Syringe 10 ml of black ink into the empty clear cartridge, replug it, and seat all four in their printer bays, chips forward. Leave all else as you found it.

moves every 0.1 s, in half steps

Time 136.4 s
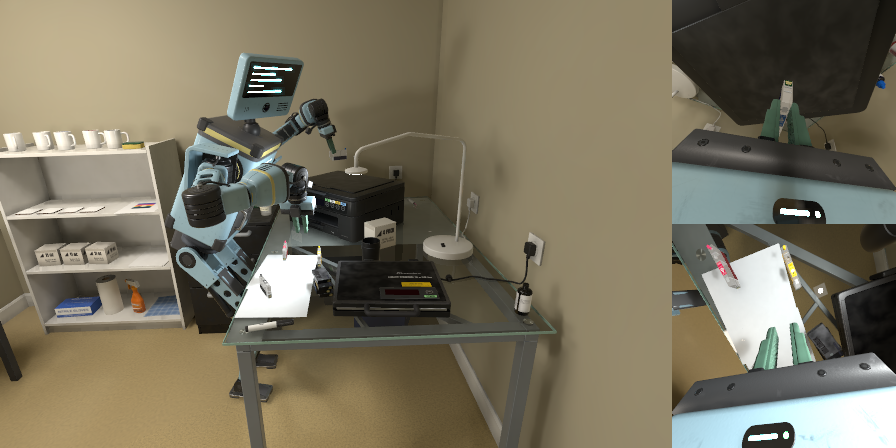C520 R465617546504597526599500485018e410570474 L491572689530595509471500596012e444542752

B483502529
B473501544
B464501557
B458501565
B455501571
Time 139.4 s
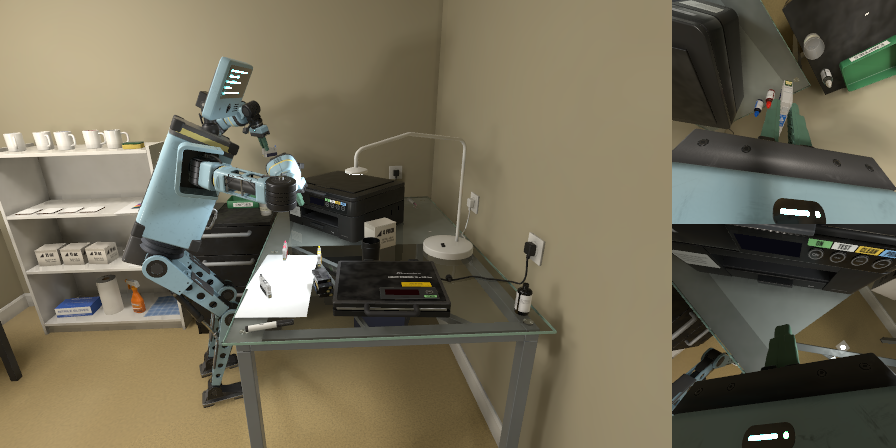C520 R457615626530586541589491455000e452577526 L403572730522595522429500571012e331542762

R528500582530552495500e529534576
R525504572528546497500
R519506550522532498500
R513504529514520497500
R507502511506510497500
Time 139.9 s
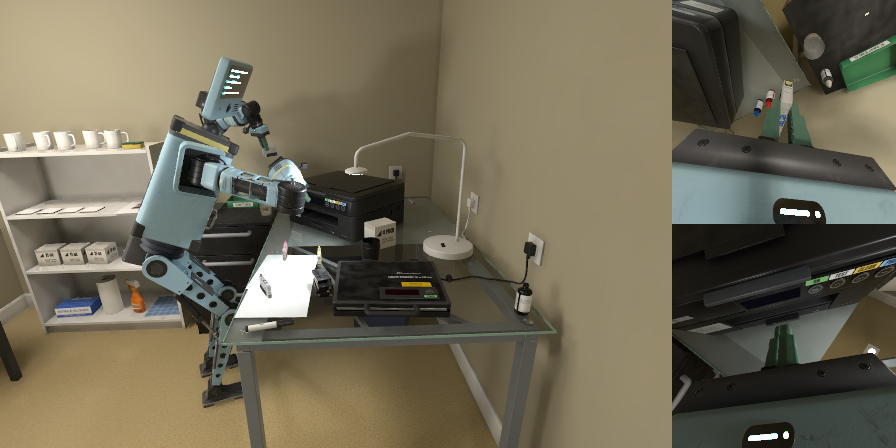C520 R462616640546577544570499429000e457585541 L403572730522595522429500571012e331542762

hold
hold
R500500500
hold
hold
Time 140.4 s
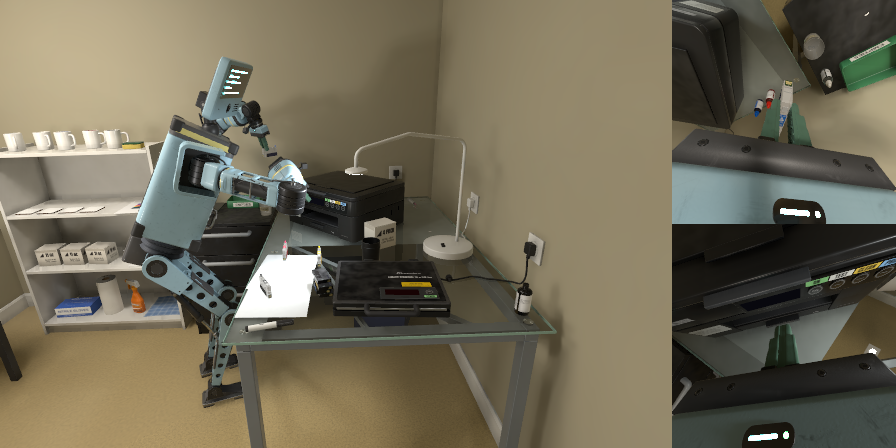C520 R462616641546577544570499428000e457585542 L403572730522595522429500571012e331542762

R504500504
R511500509
R520500516502498500500
R528500523500496500500
R531500525500494500500
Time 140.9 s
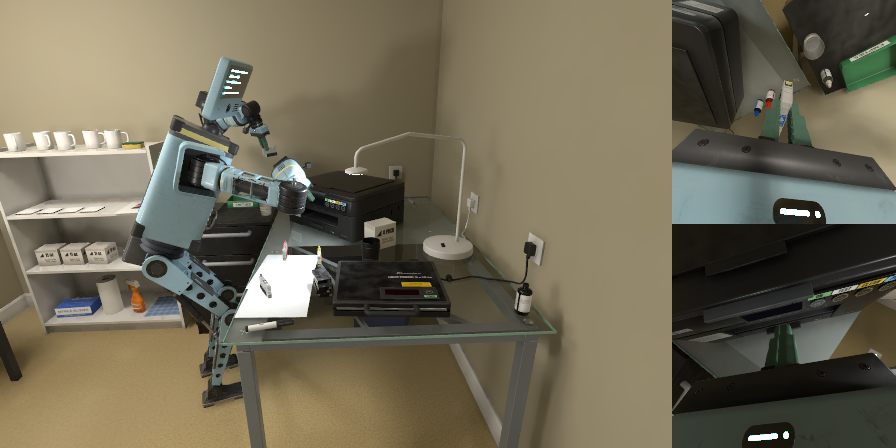C520 R467616645545577546571500430000e457586544 L402572730522595522429500571012e331542762

R529496525
R522488518502498500500
R515478513502498498500
R511460507504498496500e506476501
R507440507507500493500e506470499
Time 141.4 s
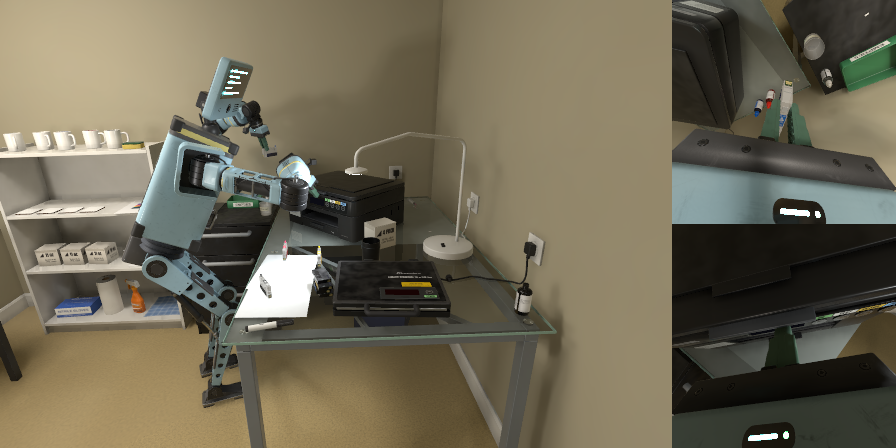C520 R471613648544577547573500432000e458584546 L403572730522595522429500571012e331542762

R511408511513500489500e506462501
R515398515513500489500
R520386520515500487500
R527380526517502484500
R531382533517502484500e508452525
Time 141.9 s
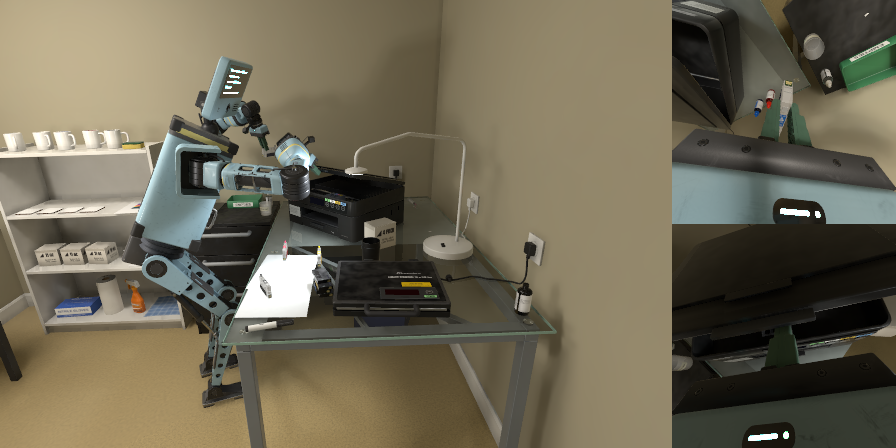C520 R475585651552566555573500431000e460574548 L402572729522595522429500571012e331542762

R536382537517500484500
R540386542517500484500
R543392546517500484500
R547396552517500484500
R552400555517500484500e502462544
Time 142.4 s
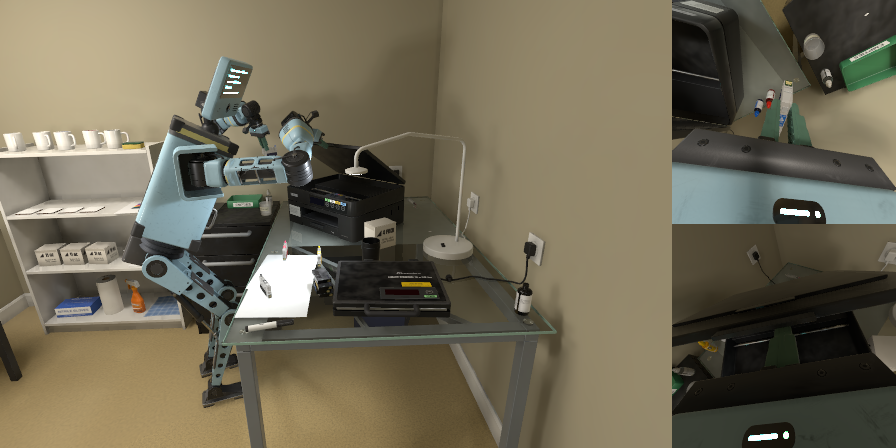C520 R485558662559552562573500431000e462563557 L402572730522595522429500571012e331542762

R554404559517500484500e500462546
R556404561517500484500
R558412563517500486500
R562418564517500484500
R565428566515500485500
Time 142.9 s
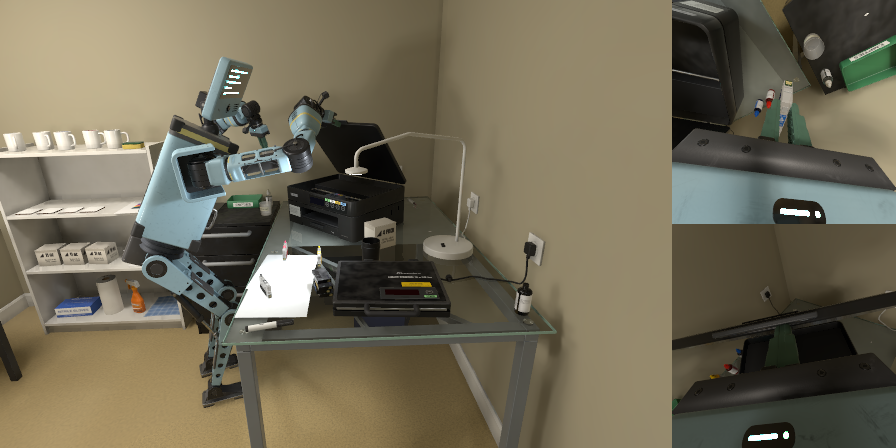C520 R498538676563538567573500431000e462555572 L402572730522595522429500571012e331542762

R561438564515500487500
R545456550511500489500
R531472533507500493500
R518484516506500495500e497488512
Re496494502
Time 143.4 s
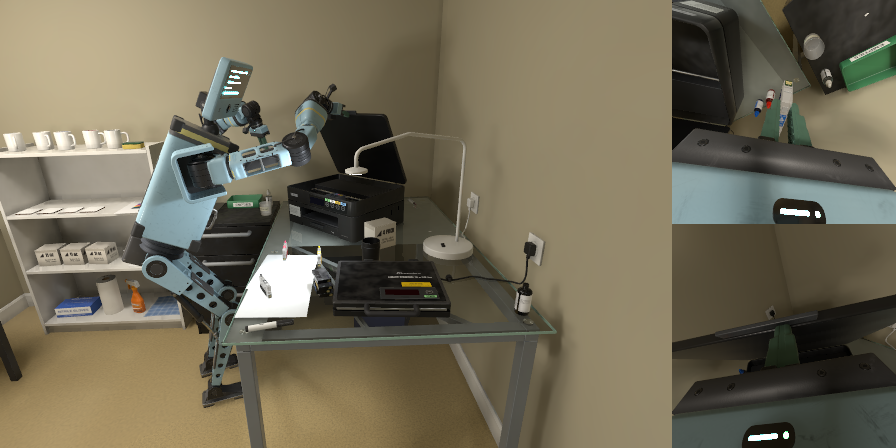C520 R508528687566528570573500432000e460551582 L402572730522595522429500571012e331542762

hold
hold
R496496496500500500500 L513502491
R487494485498500500500 L528504479
R472500464492500501500 L550506461
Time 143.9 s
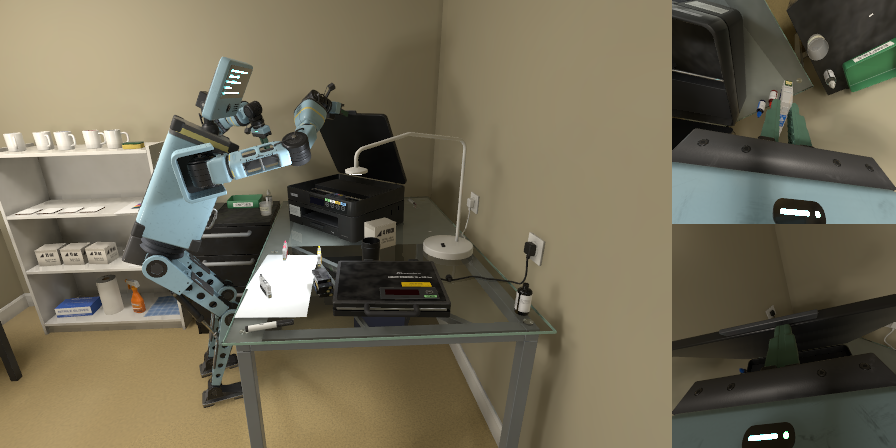C520 R506527685566529570573499432000e460551581 L406572727522595522429500571012e334541762

R460506440484498502500 L571510445
R448518415472492503500 L584514436e598464470
R442532399462488502510 L586516433e599466462
R439546389458486502507 L586518433500498498500e598474456
R441556387456484502504 L586520433e598484452
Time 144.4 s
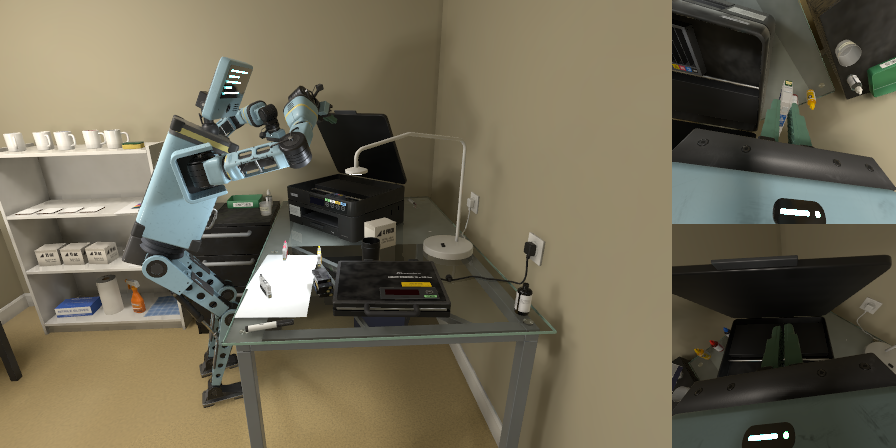C520 R493533664561547564578484439004e461549562 L426576711521595522429500570012e359532753

R443564385454480502500 L588522433e595492449
R445566385454478504504 L588522435e591494443
R447572385454478506500 L586526435e586498437
R451572384456476506503 L584528436
R455576386459474508500 L582530436
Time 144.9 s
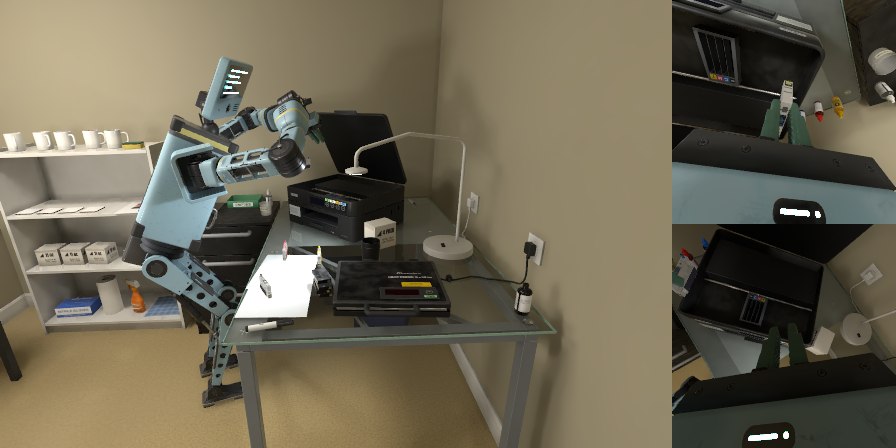C520 R478553630546574549589466469013e457552539 L451584691521595522428500570012e384532737

R457576386459472508504e468518415 L584532438500498500500
R463578383459472510500 L582538438
R469578382459470512503 L581544440
R473580384461468514500 L575550445e557532424
R475582384463468514503 L566556451e547532429
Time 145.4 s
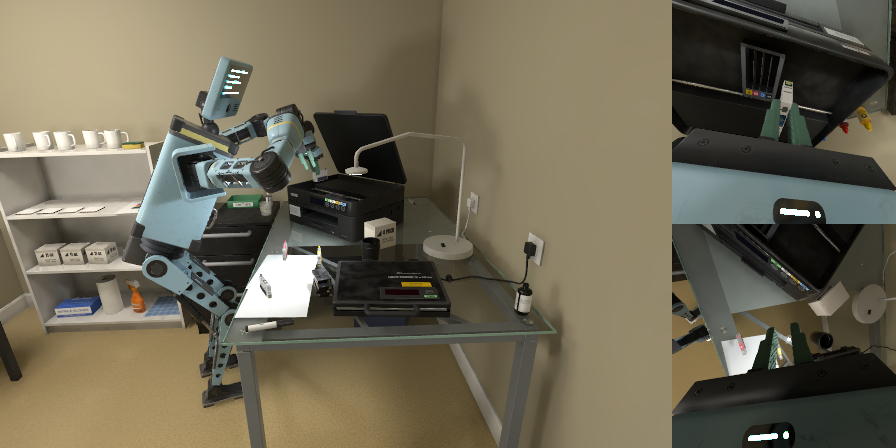C520 R469574599527592529595470506023e446558517 L472595674520595522428500569012e402539716

R475582384465468515500 L549554463502500498500
R473580384466466517503 L530548477
R469578386468466519500 L513530493
R465578389470468519500 L504514500
R459576391475472516500 L500504502
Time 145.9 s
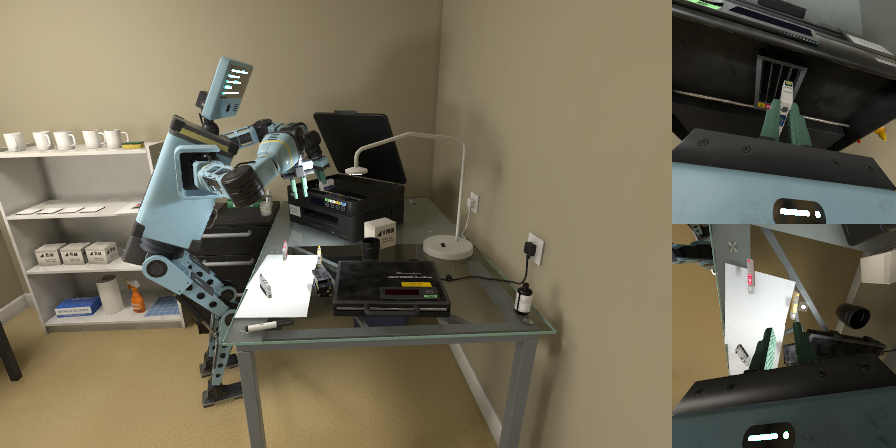C520 R462593572508599509592490538026e429564499 L478604670521595523427500569012e407545708

R455574392481478514500
R452574394489486509500 L500502500
R448574399494492505503e376488446
R446572403e367480457
R447572405e366478469
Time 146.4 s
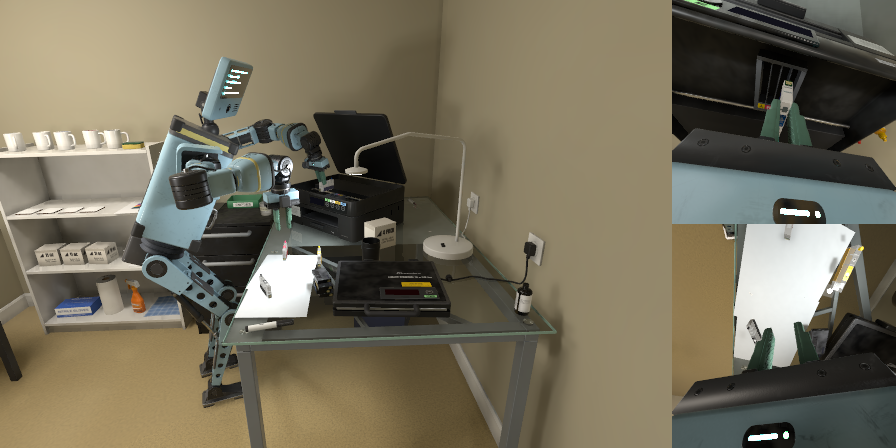C520 R448613544500600500587500549029e399562485 L478605670521595523427500569012e408546708

R446574403
R449574405
R453574406
R459568414e422486506
R472550436498500500500
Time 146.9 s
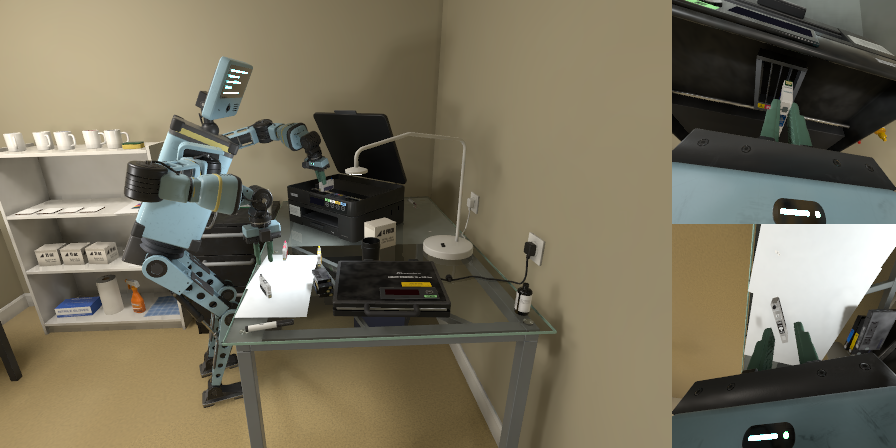C520 R434635518500600501587500549029e370555483 L478605670521595523427500569012e408546708

R484530461
R492514483
R497506494
hold
hold
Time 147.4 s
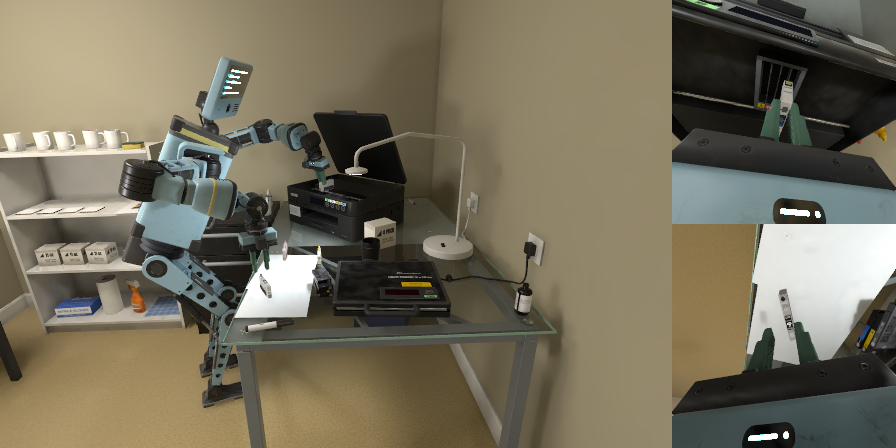C520 R433638514500600500587500549029e367555484 L478605670521595523427500569012e408546708

hold
hold
R500500500
hold
hold
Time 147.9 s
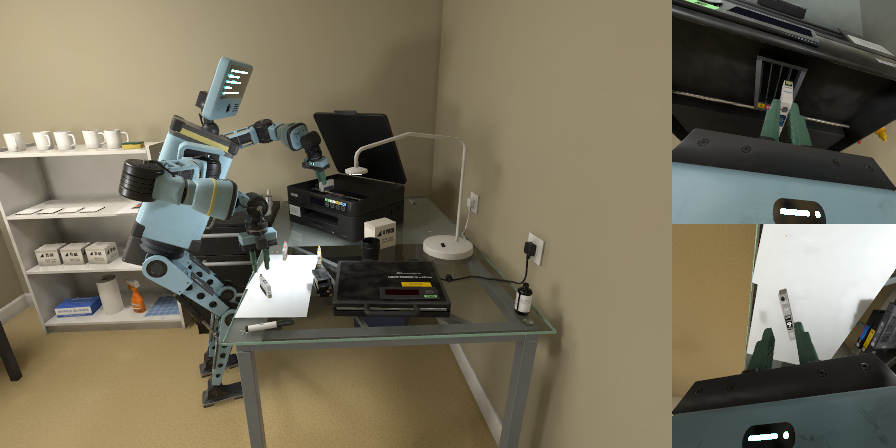C520 R433638514500600500587500549029e367555484 L478605670521595523427500569012e408546708

L506502495502502504500
L509506491505506506500
L507510487509506509500
L503512492513502513500
L501520494516500517500
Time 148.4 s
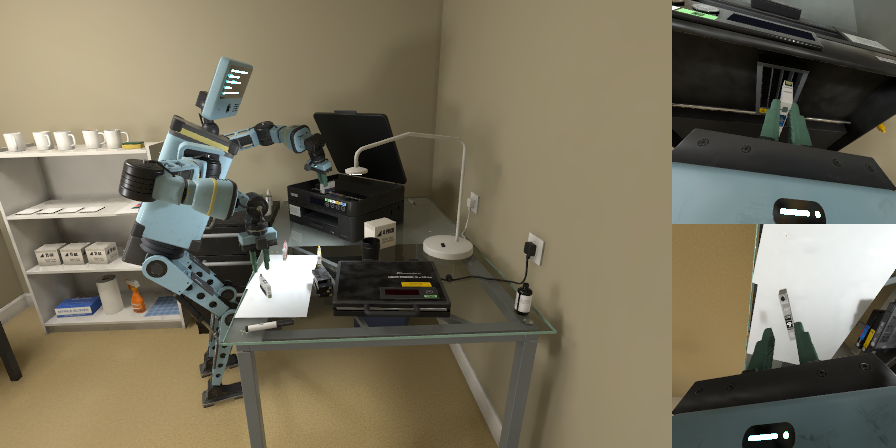C520 R433638514500600500587500549029e367555484 L479606668516595528430491571012e410548700

L502526498518500516500
L500526498511500511500
L498522500504500504500
L498518504
L500512502
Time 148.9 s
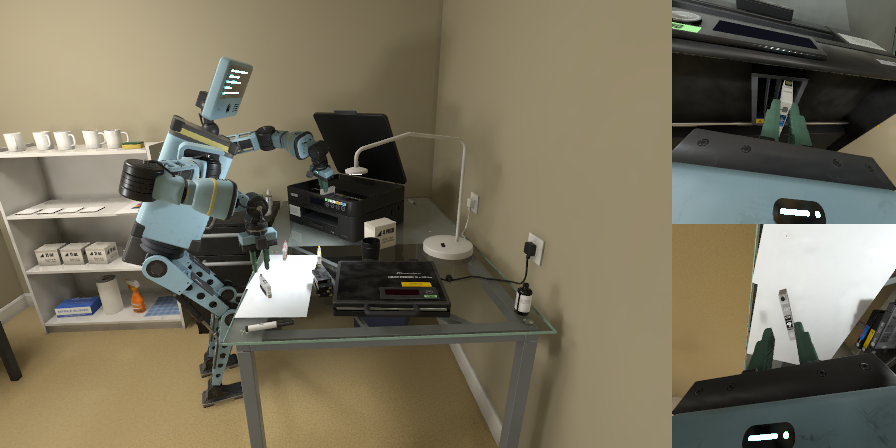C520 R433638514500600500587500549029e367555484 L479613668508593536431479569012e412553693

L506506499
L510504499498500498500
L506504503491500491500
L501506506484500483500e487484555
L495506507480502480500
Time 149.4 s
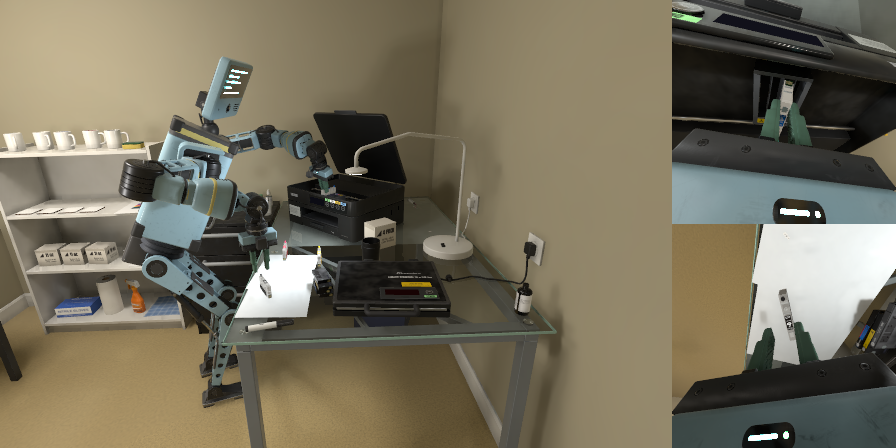C520 R433638514500600500587500549029e367555484 L480614669513594531430487570012e411552698

L490506503480502482500
L492504501489500489500
hold
hold
hold
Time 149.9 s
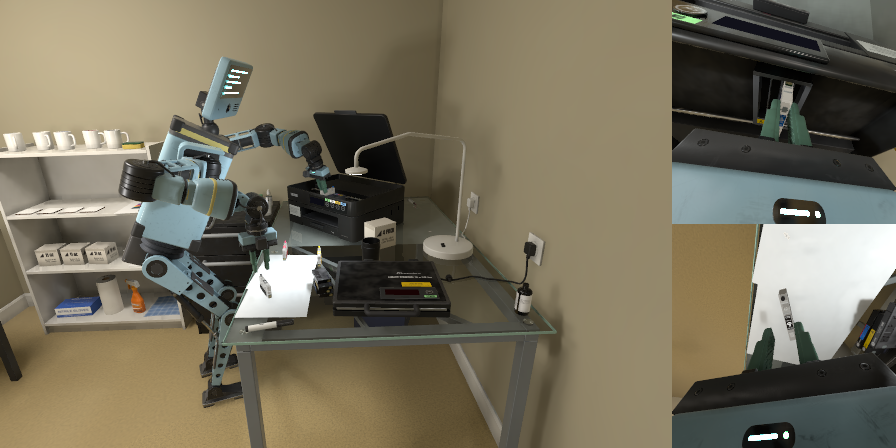C520 R433638514500600500587500549029e367555484 L479615669522595522430500571012e409551707

L500510500
L500520500
L500526500
L500522500
L500512500
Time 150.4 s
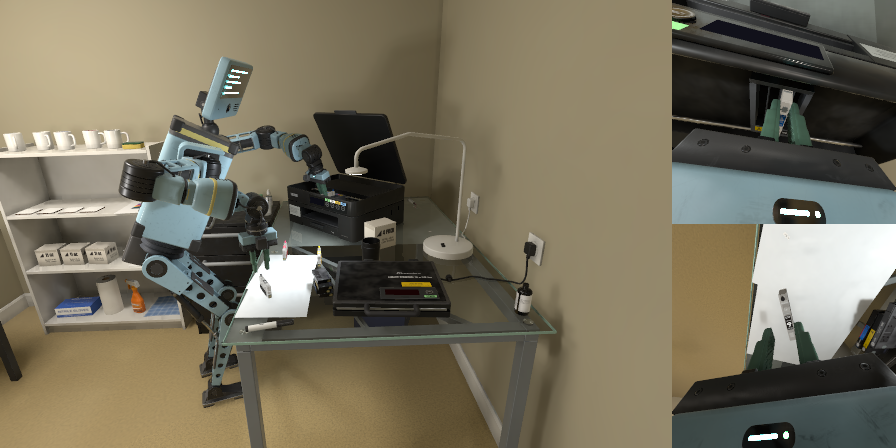C520 R433638514500600500587500549029e367555484 L479619669522595522429499571012e409553707

hold
L500506500498500500500
hold
L500506500500500500510
L500506500500500500507
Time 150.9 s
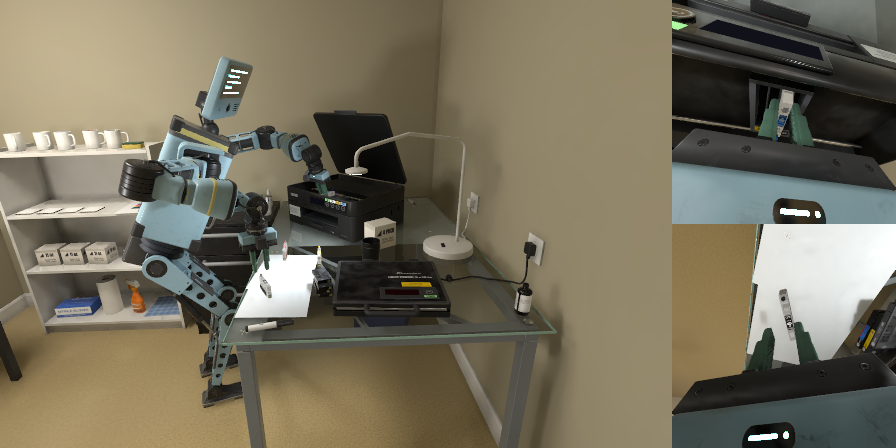C520 R433638514500600500587500549029e367555484 L479620669522595522429500571022e409553707

hold
hold
hold
hold
hold
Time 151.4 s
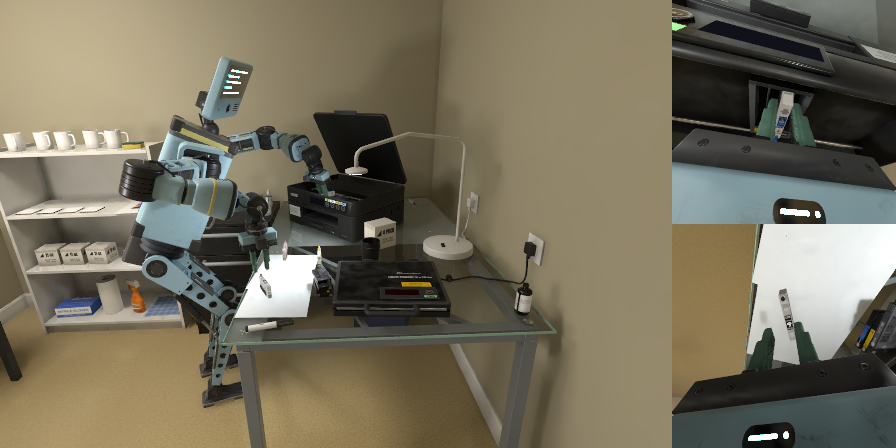C520 R433638514500600500587500549029e367555484 L479620669522595522429500571019e409554707

hold
R502508500 L500490500
R506518499 L498480500
R508530499500498500500 L494462501
R508538499 L482450504e489466513
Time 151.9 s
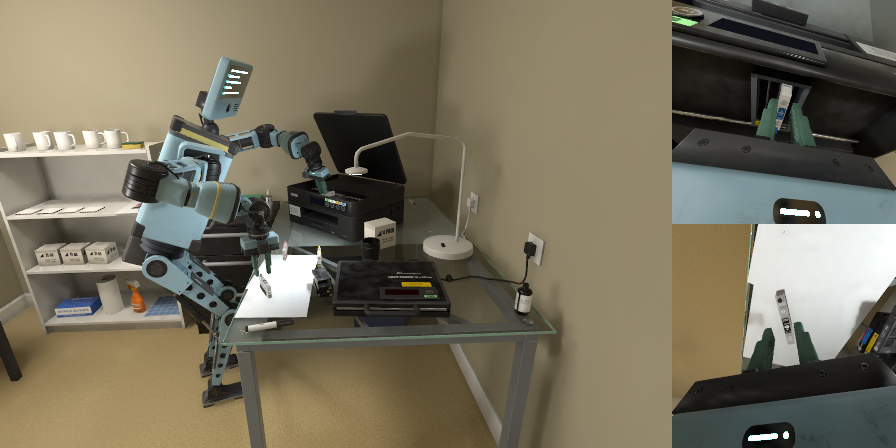C520 R434643514500600500587500550029e370555483 L478614669522595522429500571019e409552708

R506538499 L457446510e477452532
R502532500 L429450517
R500522502 L406462523
R500514500500500500471 L394474526
R500508500 L386486529
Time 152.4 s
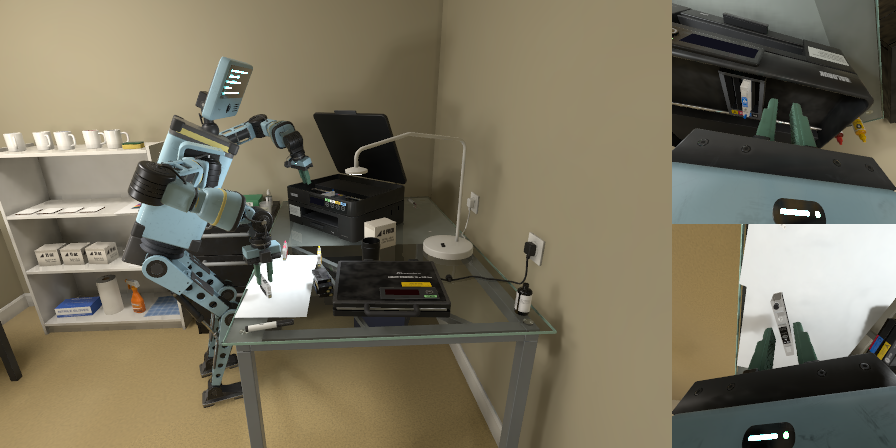C520 R434649514500600500587500550027e374557483 L459604674522595522430500571019e399541723

L384494527e442476568
L382504528e444480560
Re496506500 L386514527e447490555
L392524525e451500551
L404532521
